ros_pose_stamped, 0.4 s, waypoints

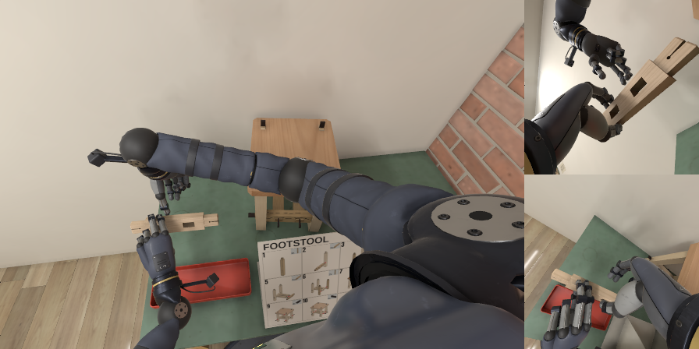R 526 -14 285, -35 20 -91, 79 -45 -40, 48, tips 15 16 124, 23 78 125, 7 78 125, -10 40 66, -21 39 59. L 518 43 221, 93 1 -36, -36 21 -91, 36, tips 14 -21 124, 23 -72 125, 6 -72 125, -10 -43 56, -22 -42 51. Base. Head -32 52. Camera 114 -39 834, 52 -32 -79, -53 -85 0
right_pose: {position: {x: 0.5258, y: -0.0143, z: 0.2846}, orientation: {x: -0.846, y: -0.491, z: 0.104, w: 0.179}}
right_gripper: {position: 0.0477}
right_thumb: {thumb_x: 0.0152, thumb_y: 0.0156, thumb_z: 0.1241}
right_index: {index_x: 0.0233, index_y: 0.0783, index_z: 0.1252}
right_middle: {middle_x: 0.0065, middle_y: 0.0784, middle_z: 0.1251}
right_ring: {ring_x: -0.0098, ring_y: 0.0404, ring_z: 0.0661}
right_little: {little_x: -0.0213, little_y: 0.0390, little_z: 0.0593}
left_pose: {position: {x: 0.5175, y: 0.0435, z: 0.2214}, orientation: {x: -0.520, y: 0.641, z: -0.350, w: 0.442}}
left_gripper: {position: 0.0358}
left_thumb: {thumb_x: 0.0144, thumb_y: -0.0207, thumb_z: 0.1242}
left_index: {index_x: 0.0232, index_y: -0.0715, index_z: 0.1253}
left_middle: {middle_x: 0.0058, middle_y: -0.0716, middle_z: 0.1254}
left_ring: {ring_x: -0.0103, ring_y: -0.0430, ring_z: 0.0561}
left_little: {little_x: -0.0220, little_y: -0.0416, little_z: 0.0513}
base: {forward: 0.0000, left: 0.0000, turn_left: 0.000}
head: {pan: -0.555, tilt: 0.907}

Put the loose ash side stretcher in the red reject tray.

right_pose: {position: {x: 0.5099, y: -0.0018, z: 0.2256}, orientation: {x: -0.818, y: -0.532, z: 0.100, w: 0.196}}
right_gripper: {position: 0.0475}
right_thumb: {thumb_x: 0.0147, thumb_y: 0.0157, thumb_z: 0.1248}
right_index: {index_x: 0.0233, index_y: 0.0785, index_z: 0.1252}
right_middle: {middle_x: 0.0068, middle_y: 0.0782, middle_z: 0.1253}
right_ring: {ring_x: -0.0097, ring_y: 0.0406, ring_z: 0.0661}
right_little: {little_x: -0.0210, little_y: 0.0390, little_z: 0.0594}
left_pose: {position: {x: 0.5172, y: 0.0433, z: 0.2217}, orientation: {x: -0.520, y: 0.642, z: -0.351, w: 0.441}}
left_gripper: {position: 0.0208}
left_thumb: {thumb_x: 0.0191, thumb_y: -0.0557, thumb_z: 0.1122}
left_index: {index_x: 0.0216, index_y: -0.0546, index_z: 0.1209}
left_middle: {middle_x: 0.0053, middle_y: -0.0556, middle_z: 0.1202}
left_ring: {ring_x: -0.0106, ring_y: -0.0425, ring_z: 0.0557}
left_little: {little_x: -0.0213, little_y: -0.0407, little_z: 0.0520}
